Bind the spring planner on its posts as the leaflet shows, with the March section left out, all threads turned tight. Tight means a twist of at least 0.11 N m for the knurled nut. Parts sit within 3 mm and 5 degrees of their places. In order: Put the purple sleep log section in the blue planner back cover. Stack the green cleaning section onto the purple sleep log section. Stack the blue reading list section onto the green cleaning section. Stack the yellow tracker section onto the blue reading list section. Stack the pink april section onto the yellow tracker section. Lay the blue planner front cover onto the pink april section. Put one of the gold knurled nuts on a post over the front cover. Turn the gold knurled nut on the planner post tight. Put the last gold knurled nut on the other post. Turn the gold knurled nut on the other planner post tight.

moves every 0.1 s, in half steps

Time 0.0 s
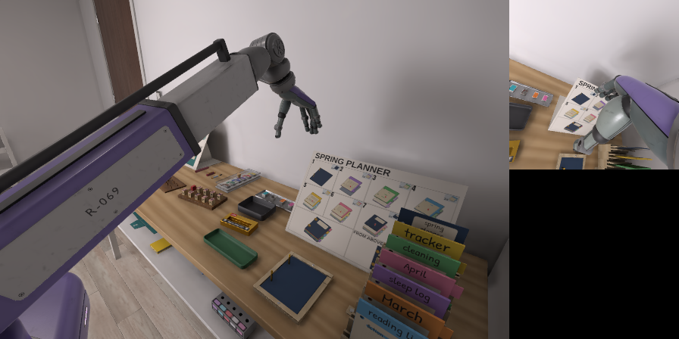C522 R530539415500600500587500549093t515490622i521603619m504605623r487605619l472601598e493499381

R500498497
R500494497
R500482497e499484501
R499466496e500468500
R499450496e500454500
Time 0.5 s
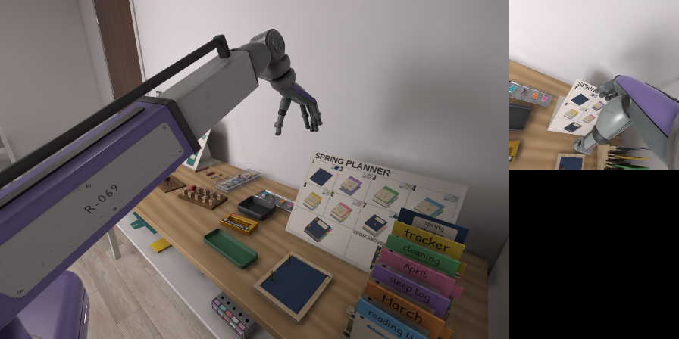C522 R530536415500600500587500549093t515490622i521603619m504605623r487605619l472601598e493497381

R500440497e500442500
R500440497e501442501
R500442497e500444500
R499452496e500454500
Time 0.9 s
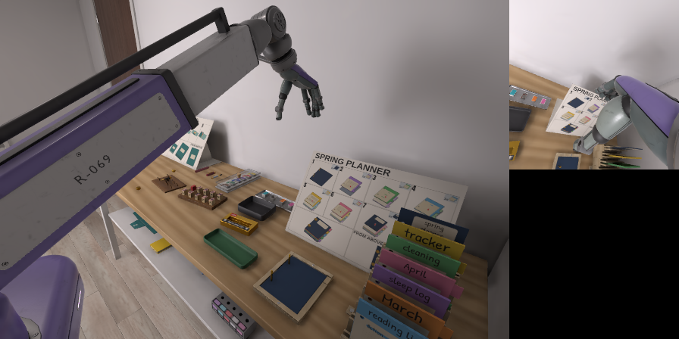C522 R530525415500600500587500549093t515490622i521603619m504605623r487605619l472601598e493486381

R500448497e500450500
R500450497e499452501
R500456497e500458503
R499458496e497458500
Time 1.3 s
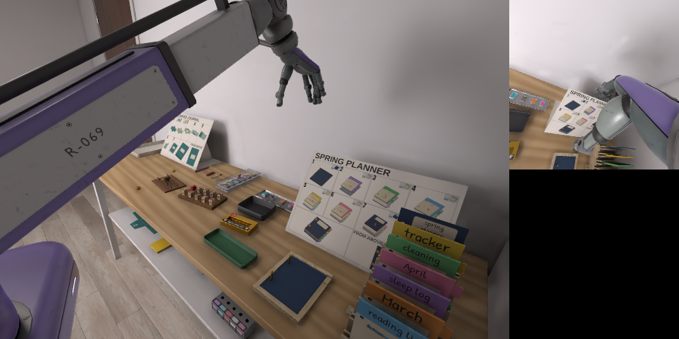C522 R530517415500600500587500549093t515490622i521603619m504605623r487605619l472601598e493477381

R499454496e499456501
R500458497e500458500
R500472497
hold
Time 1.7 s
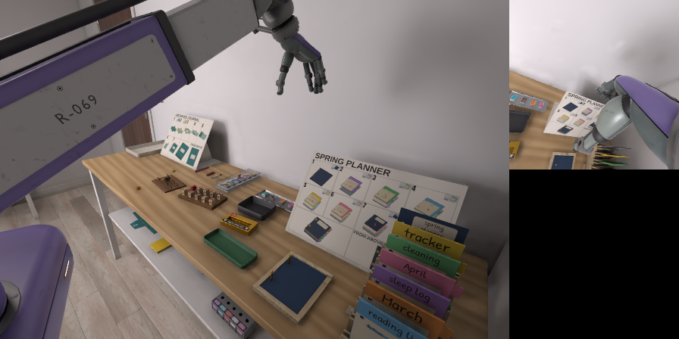C522 R530510415500600500587500549093t515490622i521603619m504605623r487605619l472601598e493470381

hold
hold
hold
hold
B497501500
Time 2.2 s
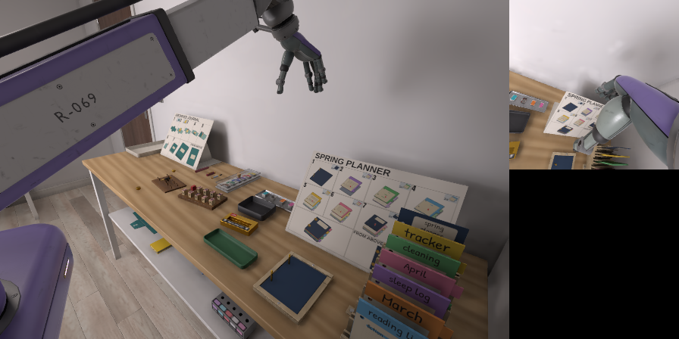C522 R530509415500600500587500549093t515490622i521603619m504605623r487605619l472601598e493470381

B488503500
B476505500
B470506500
B475505500
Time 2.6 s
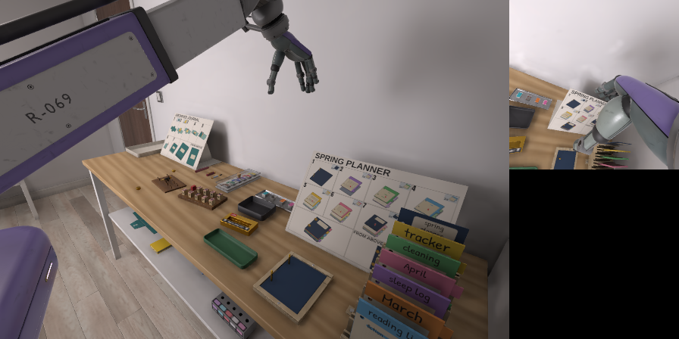C522 R521509413500600500587500549093t515490622i521603619m504605623r487605619l472601598e484470378

hold
hold
hold
hold
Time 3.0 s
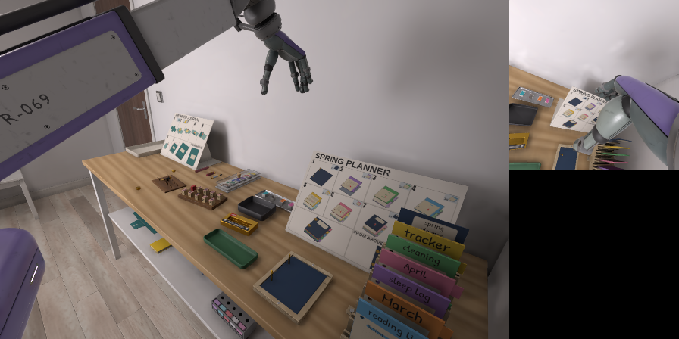C522 R519509412500600500587500549093t515490622i521603619m504605623r487605619l472601598e482470378

hold
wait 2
R500498497
hold
Ri501500500m501500500r500487503l500496502
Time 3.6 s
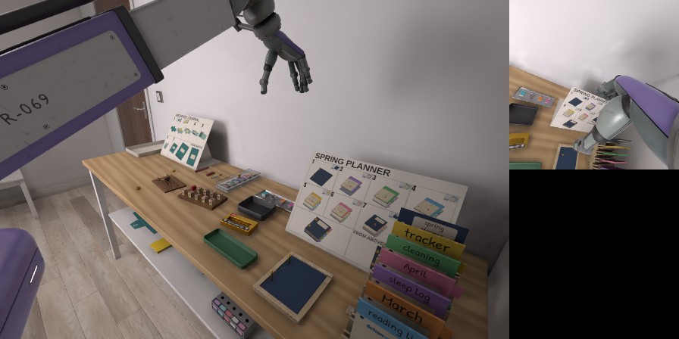C522 R519509412500600500587500549093t515490622i521603619m504605623r487605620l472601598e482470378

Ri502500500r500461499l501477507
Rm502500500r502436478l506450499
Rr503443462l509441480
Ri501500500r503465461l508455468
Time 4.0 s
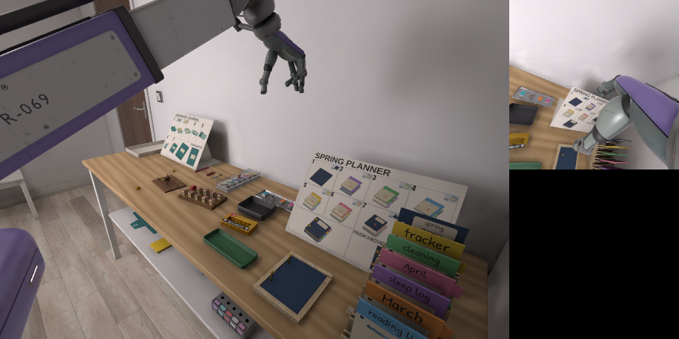C522 R519509412500600500587500549093t515490622i523603619m506605623r490538595l478545593e482470378

Rr502488476l505479474
hold
R500498494t500501500m500499500r501499496l502498493
R506504483501498499500t500505500i500496501m500496500
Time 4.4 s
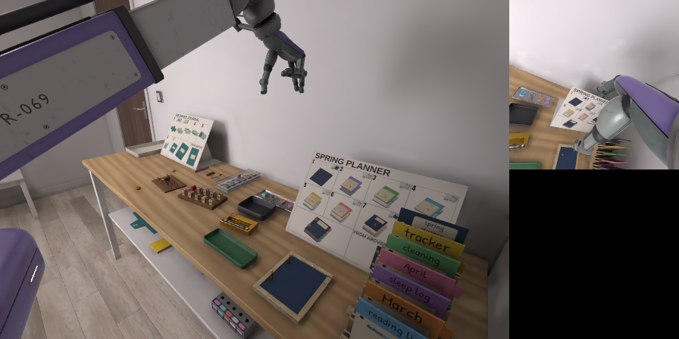C522 R519509412500600500587500549093t515491622i524603619m506605623r491532579l481533572e482470378

R516514467503496497500t500508500i500493502m500492500
R527528443504494496500t500510500i500491503m500490500
R536536427505492493500t500511500i500493502m500489500
R542544413506490492500t500511500i500493502m500489500
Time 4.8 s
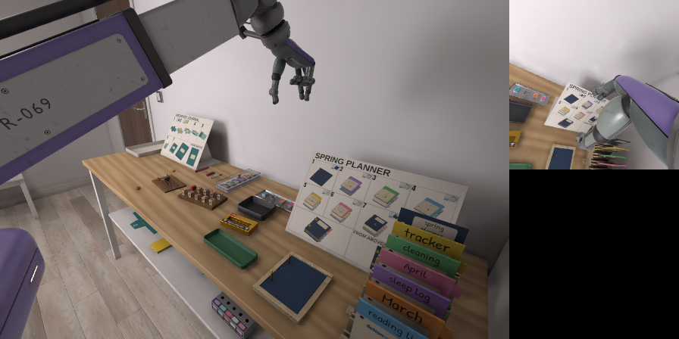C522 R524515402503600503585496552075t515503622i524594622m506593623r492532578l481532571e485475368

R545546407506490492500t500511500i500492501m500489500
R547550403506492492500t500509500i500490501m500489500
R550548403505492493500t500507500i500489500m500488500
R550550403505492493500t500506500i500489500m500488500
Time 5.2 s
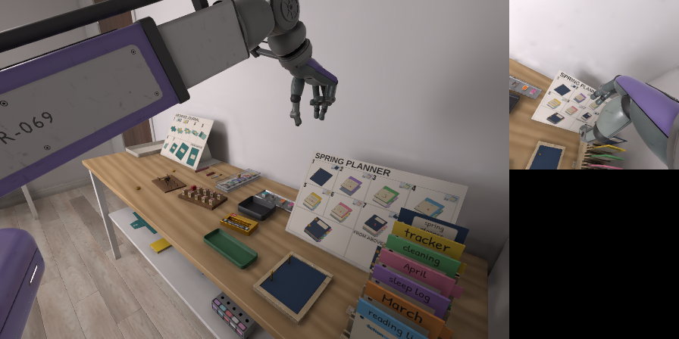C522 R534525384508599507581490557052t515513622i524582623m506579623r492531578l482532571e490486350

R548548405503492494500t500505500i500489500m500488500
R547548406504494496500t500505500i500489500m500489500
R548548405504494496500t500506500i500489500m500495500
R548550405503494494500t500507500i500491500m500495500
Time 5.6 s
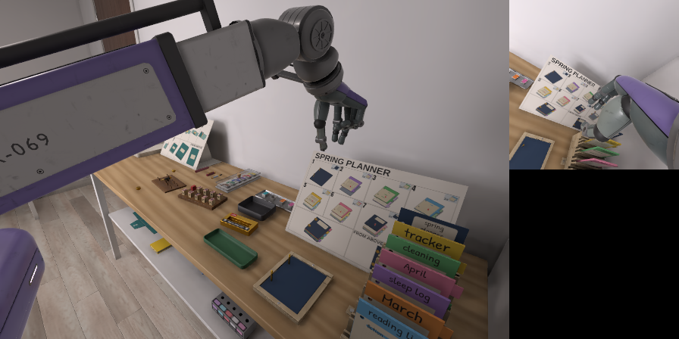C522 R543534367510599510578486561033t515520622i524568623m506567623r492531578l482532571e496495333

R550550403505494493500t500508500i500495500m500496500
R548550405505494493500t500509500i500496500
R549548402505494493500t500505500
R548548405503492494500t500505500
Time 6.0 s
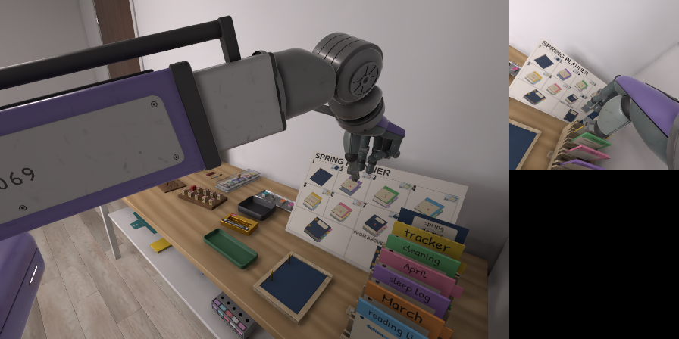C522 R552544349514598514575481564020t515528622i524563623m506563623r492532578l482532571e503504316

R548550405503492494500t500504498i500498499m500498499
R547550406505492493500t500501500i499500500m501500500
R547550406505492493500t500502500i500501500
R544546411505492493500m500501500
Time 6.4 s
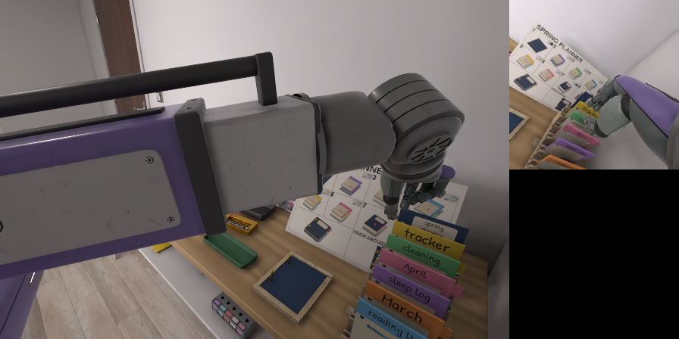C522 R562553331517597518570476567017t515531622i523563623m507563623r492531578l482532571e511514300

R541540420505492493500
R531532436505492493500
R522524453503494494500
R511512474
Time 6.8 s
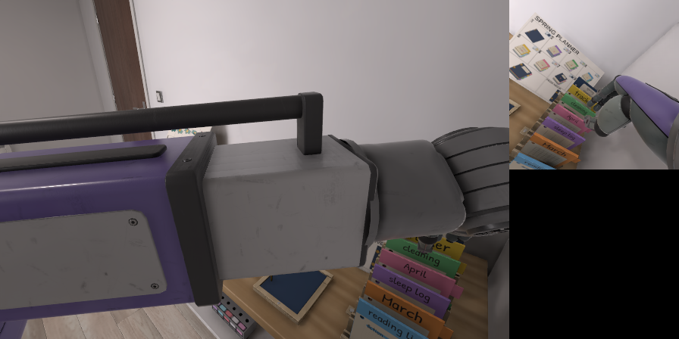C522 R568560320520596521566471570016t516532622i524563623m506563623r492532578l482532571e517521287

R505504487
R500500497500500500500
hold
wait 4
R499496499
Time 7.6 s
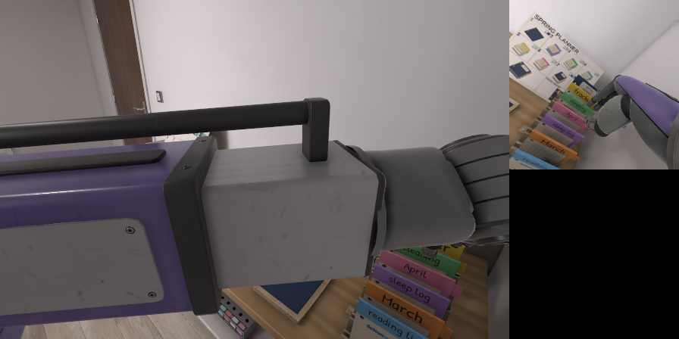C522 R568560320520596521566471570016t516532622i524563623m506563623r492532578l482532571e518522286

hold
hold
hold
R500518497
R502538496
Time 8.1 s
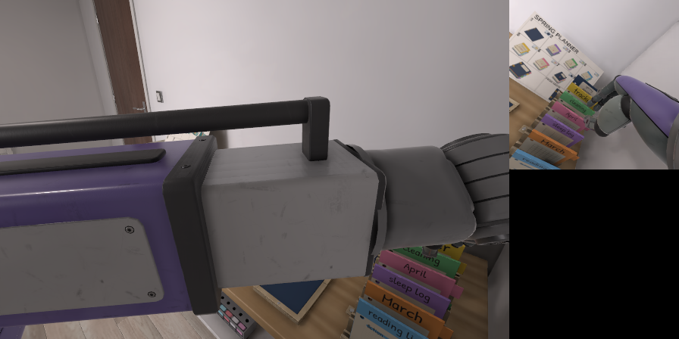C522 R568560319520596521566471570016t516532622i524563623m506563623r492532578l482532571e518522286

R506564495
R507580493
R506586495
R506578495
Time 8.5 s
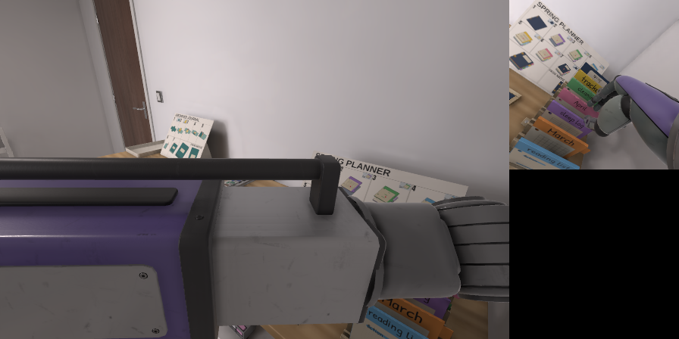C522 R569572319520596521566471570016t516532622i524563623m506563623r492532578l482532571e519534285

R503560497
R501542499
R499522499
hold
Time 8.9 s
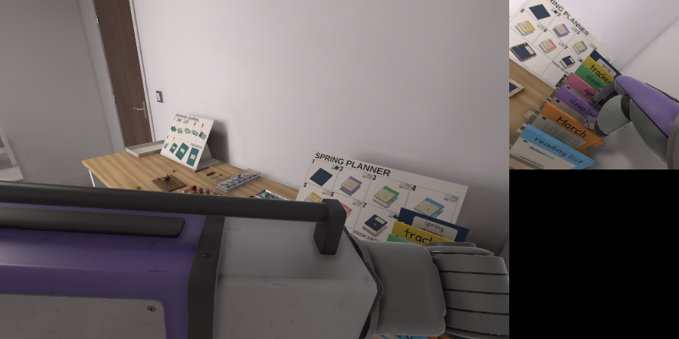C522 R570584318520596521566471570016t516532622i524563623m506563623r492532578l482532571e520542285

hold
Rt499502500i500499500m500499500
Rt499505500i500496499m500496500
hold
Rt500505500m500496500
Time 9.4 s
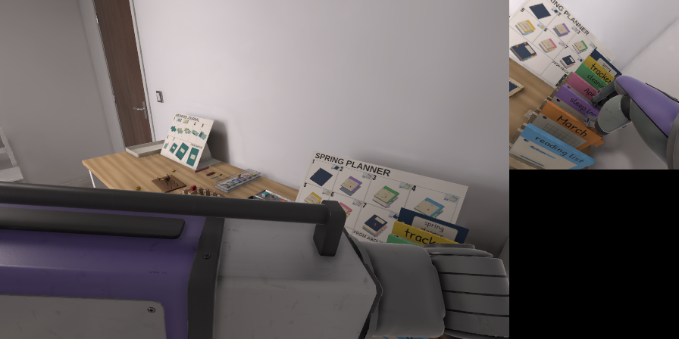C522 R570584318520596521566471570009t515536622i524560622m506560623r492531578l482532571e519542285

Rt500504500m500496500
Rt500504500i500501501m500496500
Rt500504500m500496500
Rt500500499m500501500
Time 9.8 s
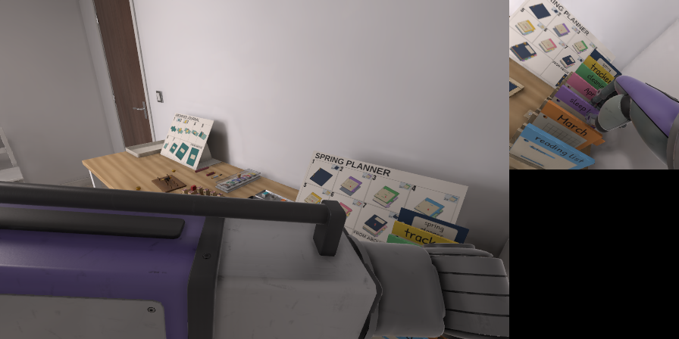C522 R570584318520596521566471570005t515539623i524560622m506557623r492532578l482532571e519542285

Ri500498500m500501500
Rt500499499i500496499
Ri500495499
Rt500499500i500496499
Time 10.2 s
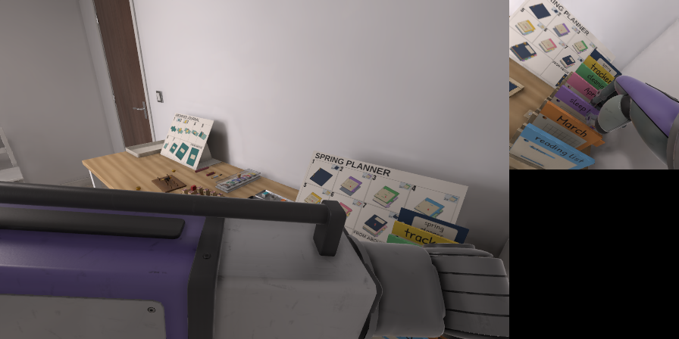C522 R570584318520596521566471570005t515538622i524558622m506558623r492531578l482532571e519542285

Rt500502499i500501500m500498499
Rt501509497i499499500m500495498r500499497l501500498
Rt502515494i499496499m500492496r500499496l502499496
Rt502515494i498493498m499492496r500499496
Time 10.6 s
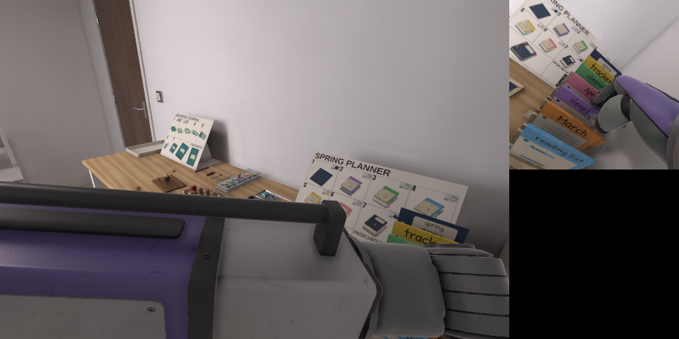C522 R570584318520596521566471570002t515540621i524558622m507557623r492531576l482532569e519542285

Ri498492498r500499496l502499496
Rm499492497r500499496l502499496
Ri499493498r500499496l501499496
Rr500499496l501499496
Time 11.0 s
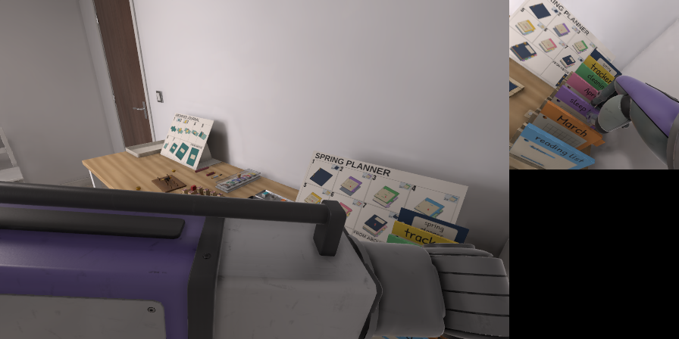C522 R570584318520596521566471570001t515540621i523556622m506556622r492530572l484530563e519542285

Rr500499496l501500496
Rt502514494i499494498r500499496
R500486500r500499496l500500498
R500466500499500501500r500499496l500500498
R500438500496500504500
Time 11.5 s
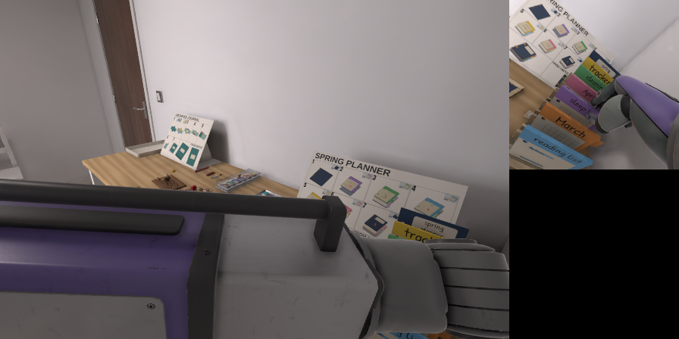C522 R570582318519596521566472570001t515540621i523556622m506556623r492528567l483530558e520540285

R500410500491500508500
R501392501488500511500r499500497l500501499
R500378503484500515500
R498374507482500516500
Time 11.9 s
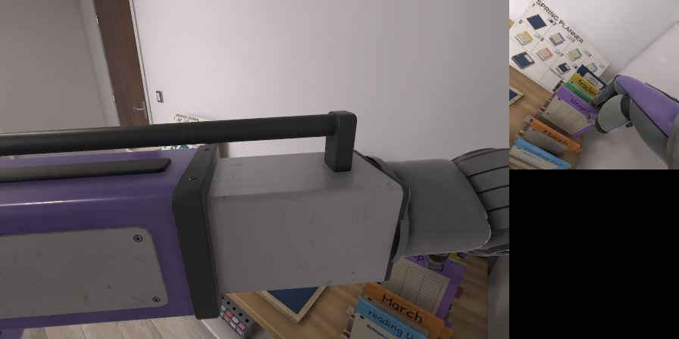C522 R570563318513598514567481572000t515540621i523556621m506555622r492528565l483531556e523521288

R492376515481500517500
R489392526478500520500
R484416539473498527500
R481444547470498530500
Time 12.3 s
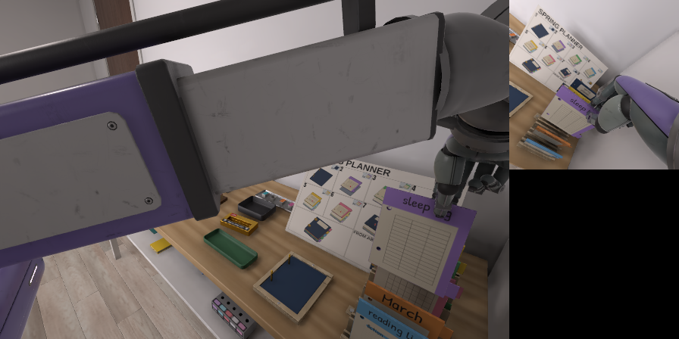C522 R568543322500600499568501573000t515540621i523556621m506555622r492528564l483531556e527499297

R476466554469498531500
R473486560469500531500
R470502565469498531500
R467520568469498531500
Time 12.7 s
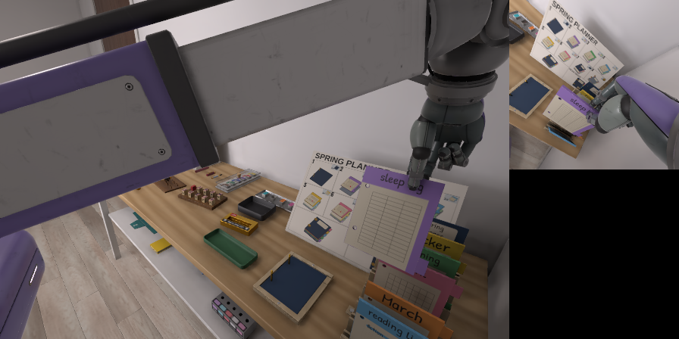C522 R562539333480596479565529570000t515540621i523556621m506555622r492528564l483531556e534490315

R466536569467498530500
R467552571467500530500
R467564571469498531500
R467578571469498531500
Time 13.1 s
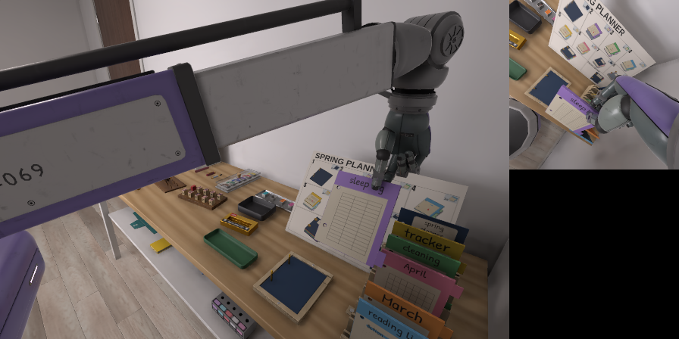C522 R555548345462583460556556562000t515540621i523556621m506555622r492528564l483531556e539497337

R469588566469498531500
R470600562469500531500t500515494i500495499m500494497r500501498
R473608557470500530500
R476616548470500527500
